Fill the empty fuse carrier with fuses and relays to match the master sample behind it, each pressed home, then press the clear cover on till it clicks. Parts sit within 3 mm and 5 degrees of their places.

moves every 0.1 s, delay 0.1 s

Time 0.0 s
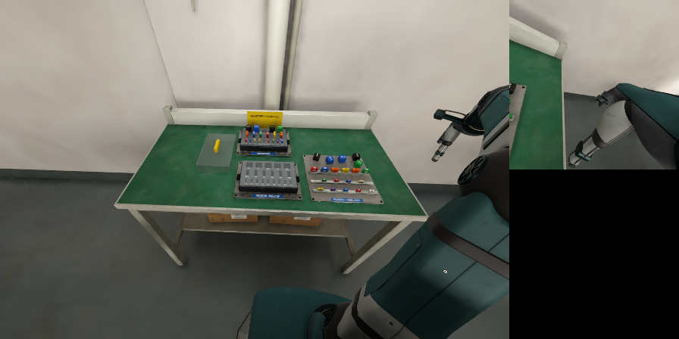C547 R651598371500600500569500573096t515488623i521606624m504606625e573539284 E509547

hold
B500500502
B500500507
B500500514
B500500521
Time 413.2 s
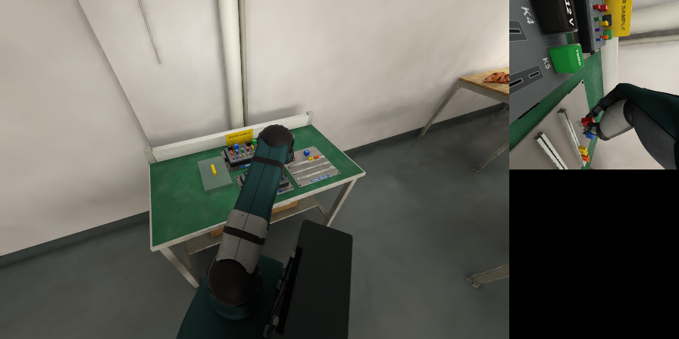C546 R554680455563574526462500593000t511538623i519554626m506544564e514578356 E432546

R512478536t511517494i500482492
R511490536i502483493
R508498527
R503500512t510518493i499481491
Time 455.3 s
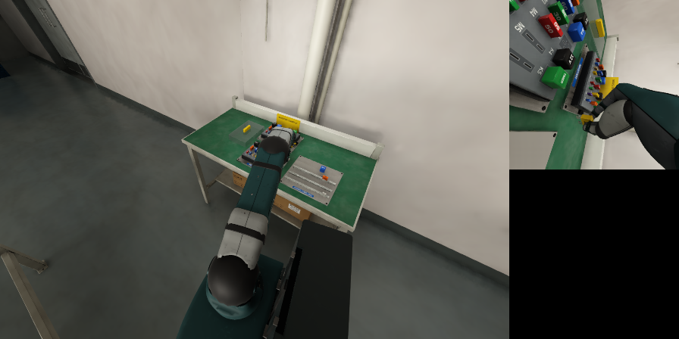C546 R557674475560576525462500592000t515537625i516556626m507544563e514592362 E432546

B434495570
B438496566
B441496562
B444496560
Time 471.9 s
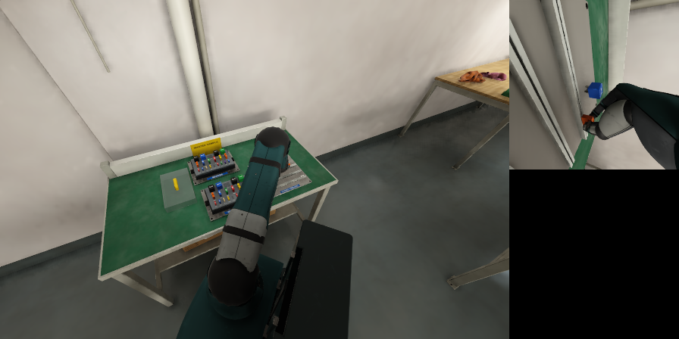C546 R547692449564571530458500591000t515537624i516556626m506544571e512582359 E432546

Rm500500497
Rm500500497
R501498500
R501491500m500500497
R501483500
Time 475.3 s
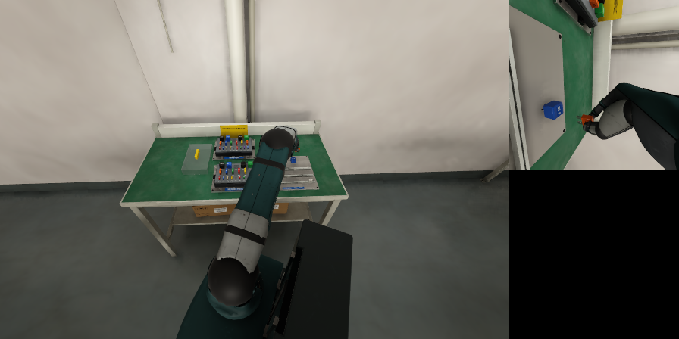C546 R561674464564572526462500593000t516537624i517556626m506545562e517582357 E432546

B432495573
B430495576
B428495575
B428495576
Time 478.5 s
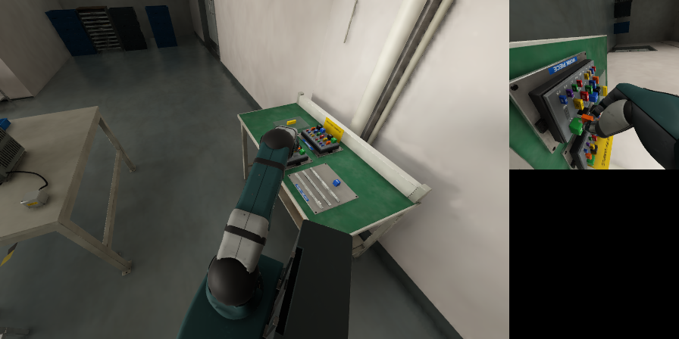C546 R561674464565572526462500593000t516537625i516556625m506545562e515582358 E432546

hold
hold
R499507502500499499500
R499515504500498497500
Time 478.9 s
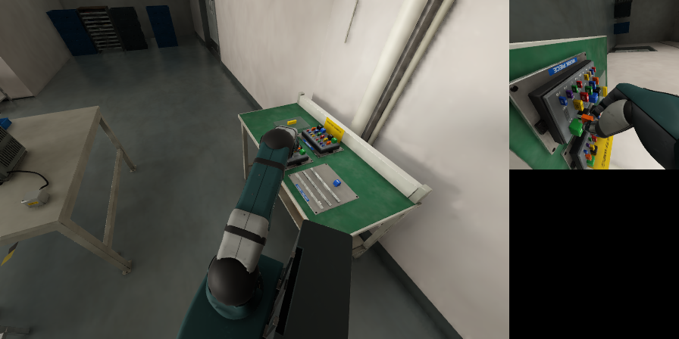C546 R561674464565572526462500593000t516537625i516556625m506545562e515583358 E432546

R499515505499497497500
R499511504499498498500
R499506501500499499500t500510496
hold
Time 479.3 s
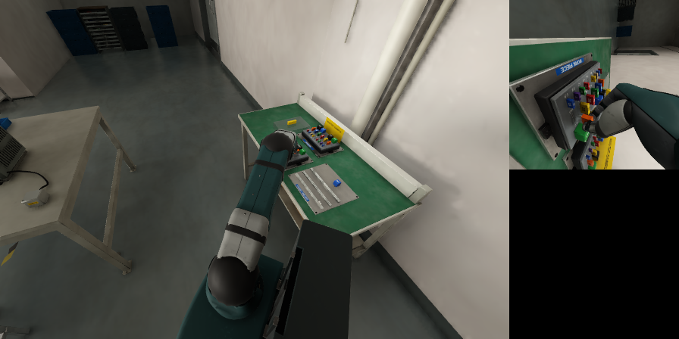C546 R561680466566570528459503591000t516537625i516556625m506545562e516588360 E432546

hold
R500500500
hold
hold
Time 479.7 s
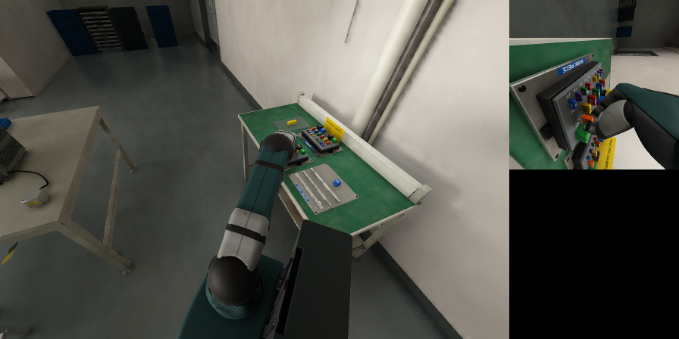C546 R561680466566569528459502591000t516537624i516556625m506545562e516588360 E432546

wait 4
R501501499501501501500
R501501499501502502500
R501501499501502502500
R501501500
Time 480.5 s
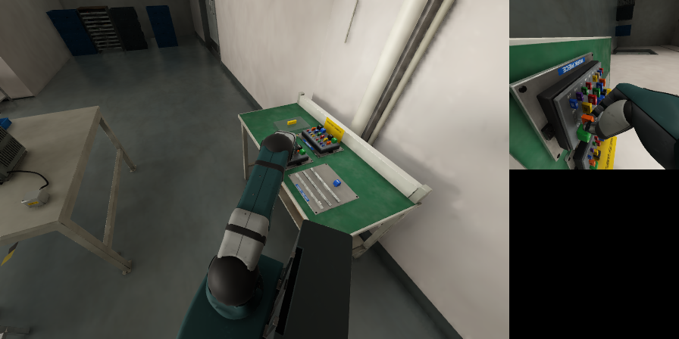C546 R561681466566570527461501592000t516537624i516556625m506545562e516588360 E432546

R500501500501501501500
R500501500
R500502500
R500503500
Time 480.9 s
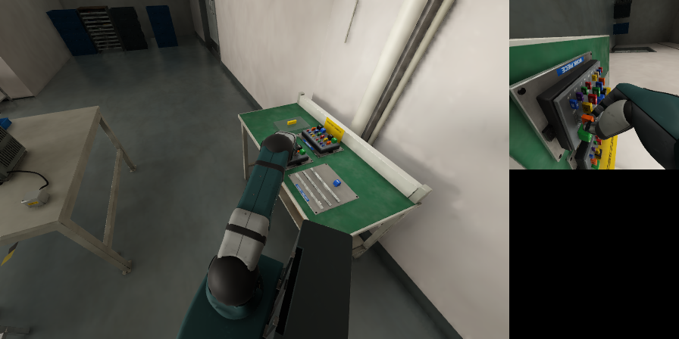C546 R561681466565571527462499592000t516537624i516556625m506545562e516589360 E432546

hold
R500502499
R500502499
R500503500
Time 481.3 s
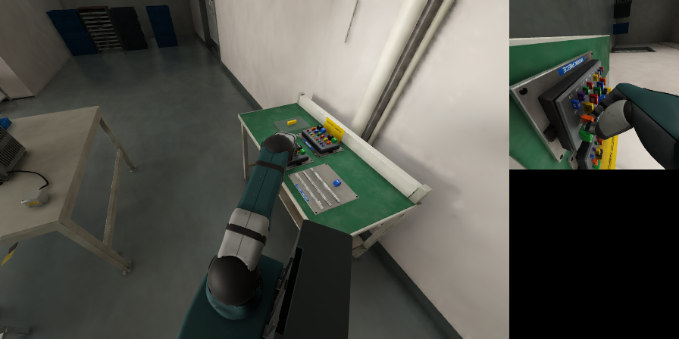C546 R561682466565571527462499592000t516537624i516556625m506545562e516589360 E432546

hold
R499502500
hold
hold
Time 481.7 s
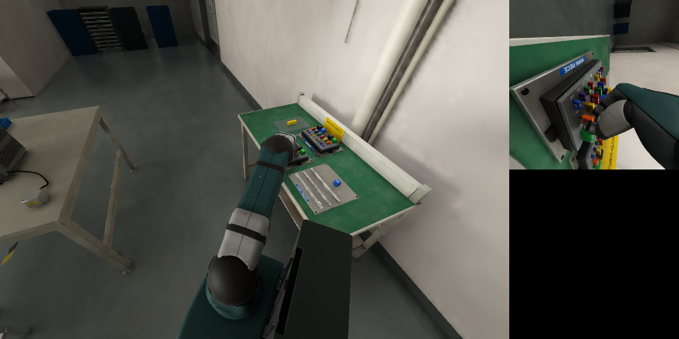C546 R561683466565571528462499592000t515537624i516556625m506545562e516589360 E432546

hold
hold
R500503499t502519493i503482492m500500502
R500505498t504531486i506470485
R500507498t506537481i508465479m500500501
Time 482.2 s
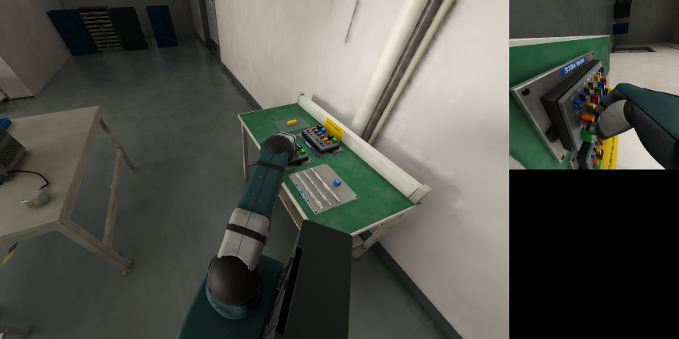C546 R561683466565571528462499592000t515538624i516556625m506545564e516590360 E432546

R501507499i508464479
R501507499i508464478m500500499
R501508499t506535481
R501510499
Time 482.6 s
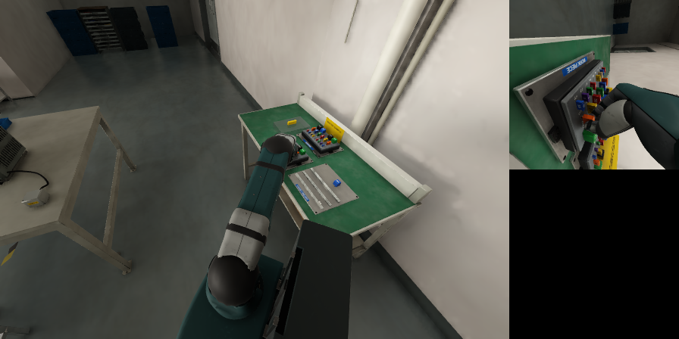C546 R561684466565570528462498592000t514539624i516556625m506545563e516591361 E432546

R501511499
R501512498
R501513498
R501513498
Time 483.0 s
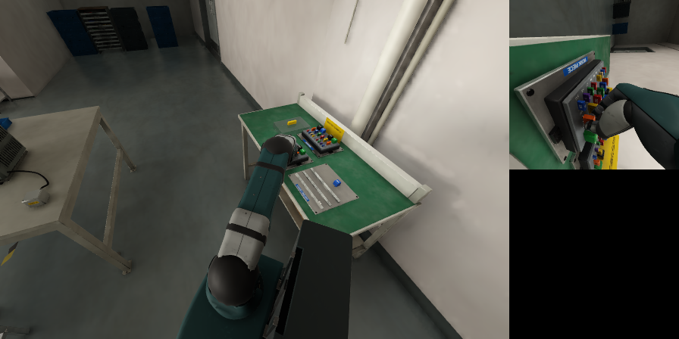C546 R561685466565570528462498592000t514540624i516556626m506545563e517591361 E432546

hold
hold
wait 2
R500504499t504518493i504480492
R500500500t500499500i500499500
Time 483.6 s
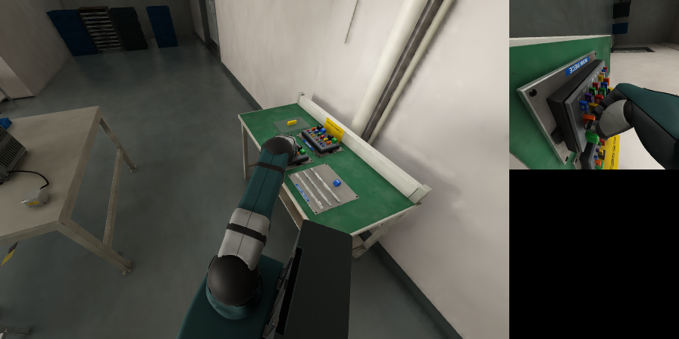C546 R561685466565570528462498592000t514539624i516556626m506545563e517591361 E432546

R500500500t500498500i500502500
Rt499496500i499504500
Rt500495499i500505499m500500502
Rt500495500i499505499m500501504
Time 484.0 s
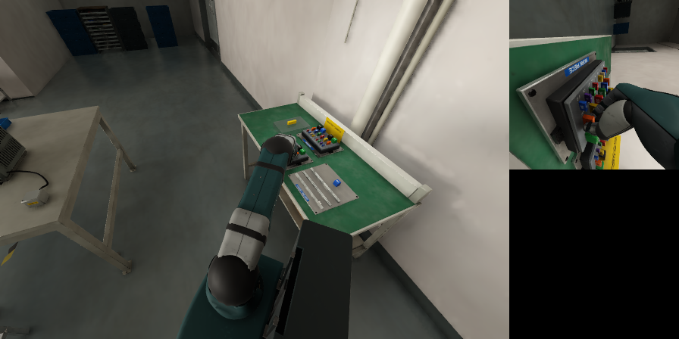C546 R561685466565571527462499592001t514536624i516559626m506545563e516591361 E432546

R500497500t501496500i500502499m500500505
R500495500t501498501i500502501m500499507
R500492500i500501501m500497505
R500491500m500499504
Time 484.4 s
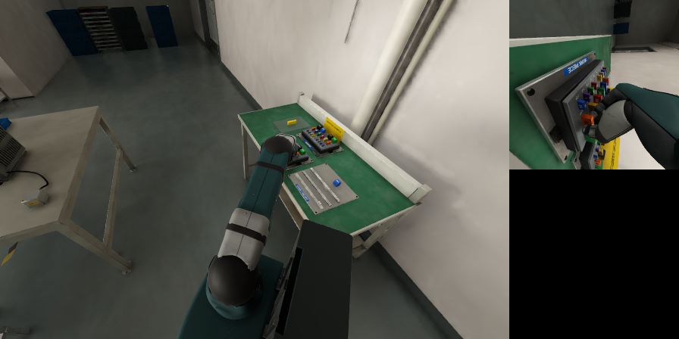C546 R561684466565571527462499592007t515531624i516563625m506544570e516590360 E432546

R500493500i500499500m500500503
Rm500500502
Rm500500502
hold
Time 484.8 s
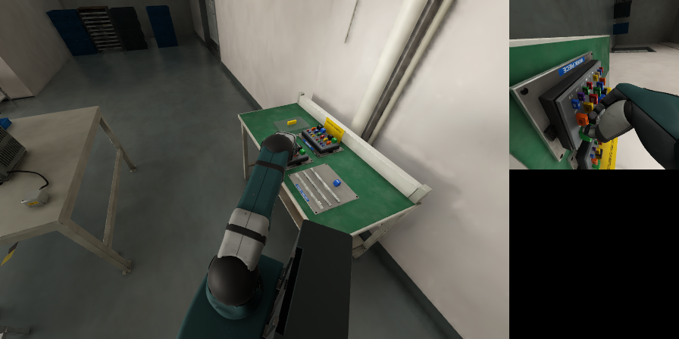C546 R561682466565571527462499592006t515531625i516562626m507543574e516588360 E432546

R500499500
R500492500
R500484500500499499500t500495500i499505500
R500479499500498497500t500491500i499509500
R500479499501497495500
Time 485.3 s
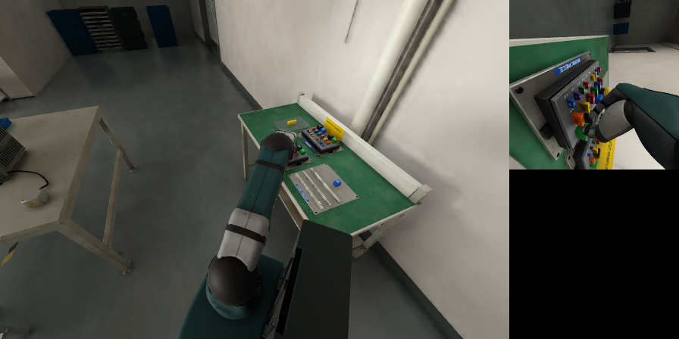C546 R561677466566570528461500592009t515529625i515564626m507543574e515584359 E432546

R500487500
hold
hold
hold
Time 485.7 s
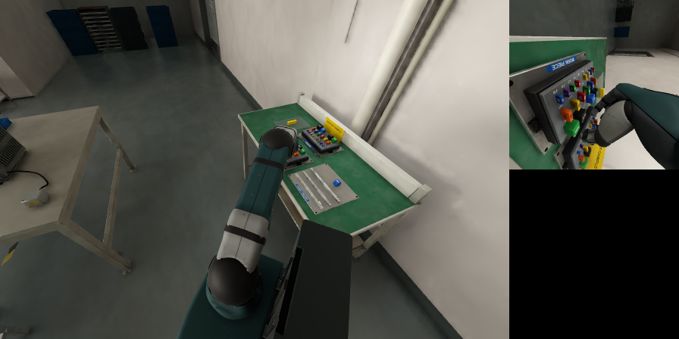C546 R561673466568567530459500591020t515522625i515571626m507543574e515582358 E432546

R500499499 B500500499
B501500496
B504500491
B507500485
B509500481
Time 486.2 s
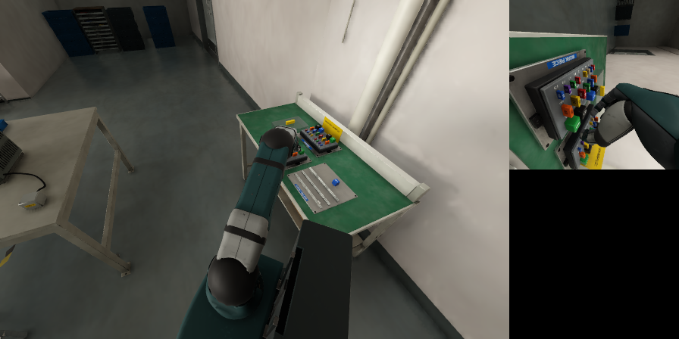C546 R561672465568567530459500591020t515522625i515571626m507543574e515582358 E432546

B511500475
R501500500 B513500469
R501500500 B515500463
B517499458
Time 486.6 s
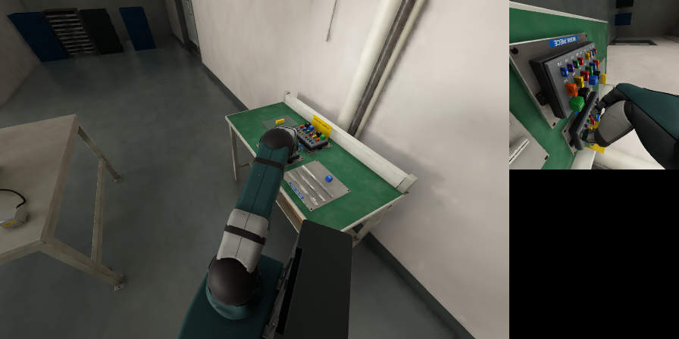C546 R561672465568567530459500591020t515522625i515571626m507543574e516582358 E432546

B520499452
R500500500 B522499449
R500500500 B523499445
B524499441
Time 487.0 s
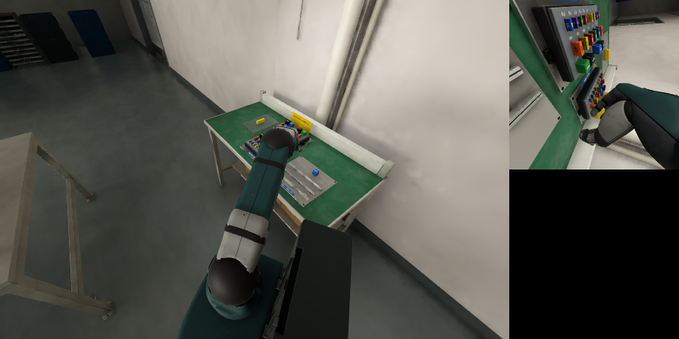C546 R562672465568567530459500591020t515522625i515571626m507543574e516582358 E432546

B526499437
R500500500 B527499434
R500500500 B528499430
B529499426
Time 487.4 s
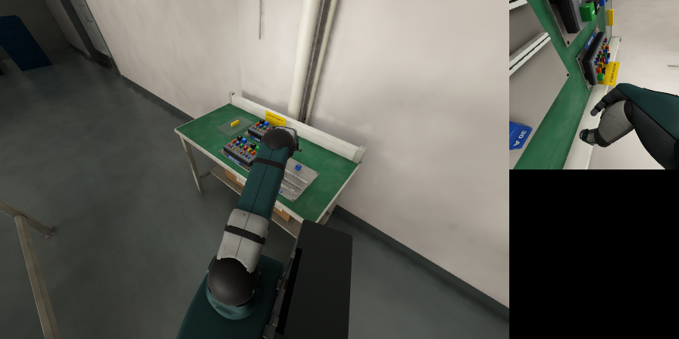C546 R562672465568567530459500591020t515522625i515571626m507543574e516582358 E432546

B530498423
R500500500 B531498421
B531498421
B531498421
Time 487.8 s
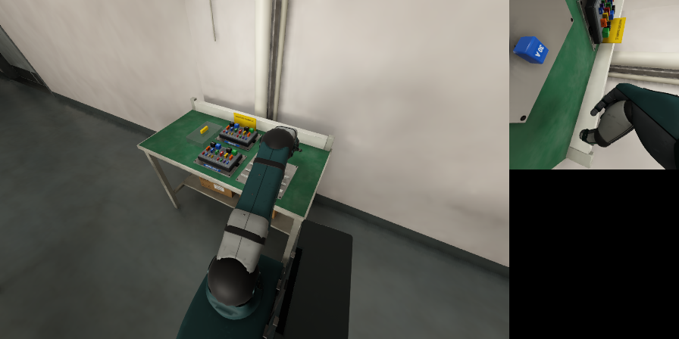C546 R562672465568567530459500591020t515522625i515571626m507543574e516582358 E432546

B531498420
B531498420
B530498421
B530498422
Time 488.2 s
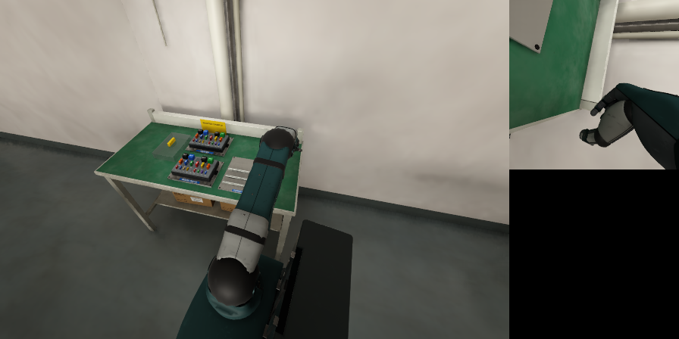C546 R562672465568567530459500591020t515522625i515571626m507543574e516582358 E432546

B529498424
B528498426
B526498430
B525498434
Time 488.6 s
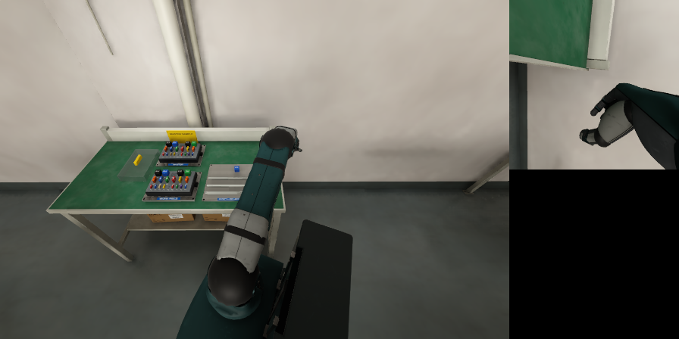C546 R562672465568567530459500591020t515522625i515571626m507543574e516582358 E432546

B524498438
B522499443
R500500500 B520499448
R500500500 B518499451
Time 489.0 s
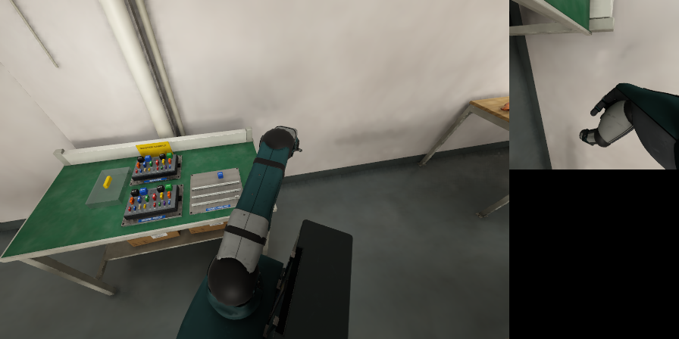C546 R562672465568567530459500591020t515522625i515571626m507543574e516582358 E432546

B516499457
B514499463
B512499468
R500500500 B509499474
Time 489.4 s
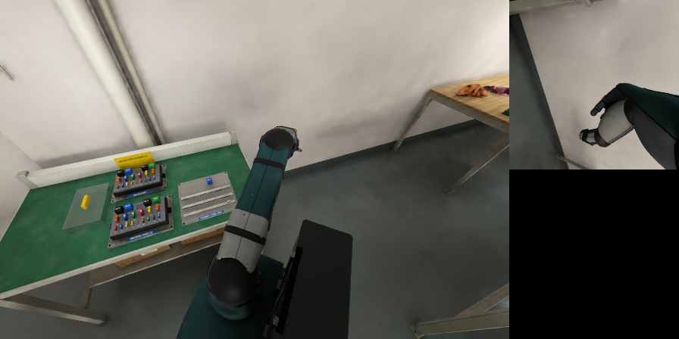C546 R562672465568567530459500591020t515522625i515571626m507543574e516582358 E432546

B506499481
R500499500 B504499487
R499499500
hold
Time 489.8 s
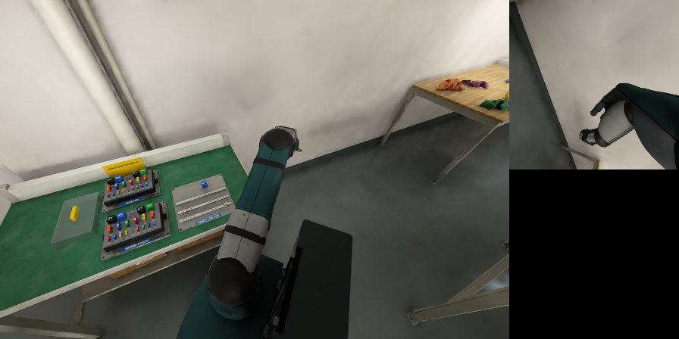C546 R561672466568567530459500591020t515522625i515571626m507543574e515582358 E432546

hold
hold
hold
hold
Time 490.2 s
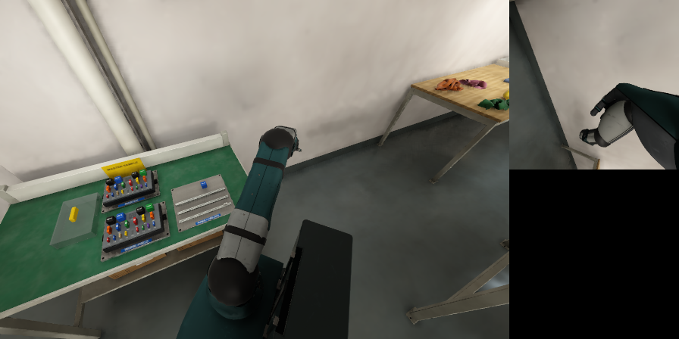C546 R561672466568567530459500591020t515522625i515571626m507543574e515582358 E432546

hold
hold
hold
R487500504500498500500
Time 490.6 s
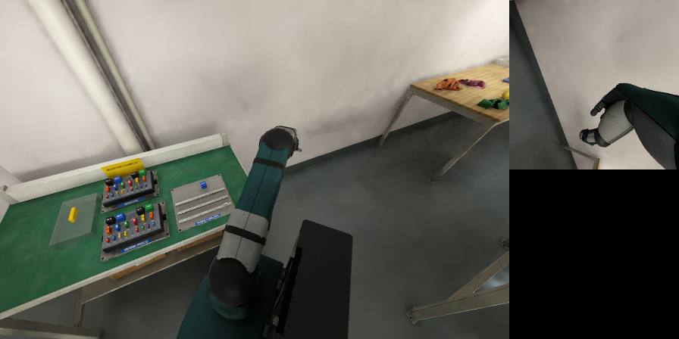C546 R561672466568567530459500591020t515522625i515571626m507543574e515582358 E432546

R473500508500496500500
R461500511500494500500
R453500513500493500500
R449500514500492500500
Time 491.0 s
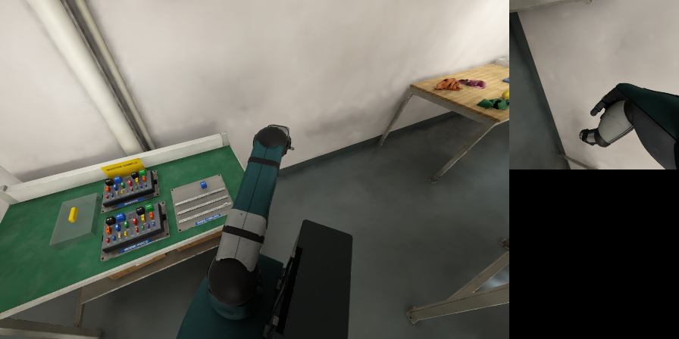C546 R545672470565567536451500587020t515522625i515571626m507543574e509581359 E432546

R448500515500492500500
R448500515500492500500
R448500515500492500500
R447500513500492500500
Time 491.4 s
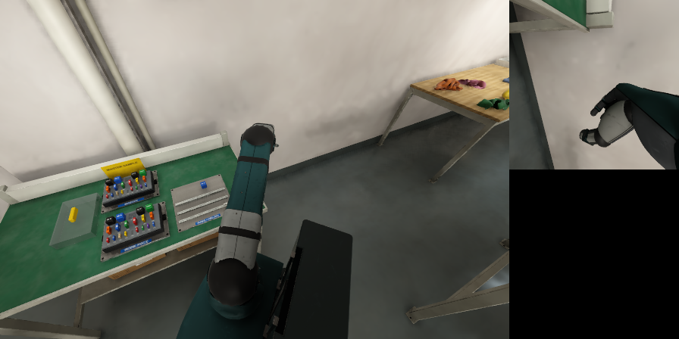C546 R523672477560567543441501581020t515522625i515571626m507543574e499583362 E432546

R447500510500492500500
R447499507500492500500
R446500504500492501500
R445500502501492501500
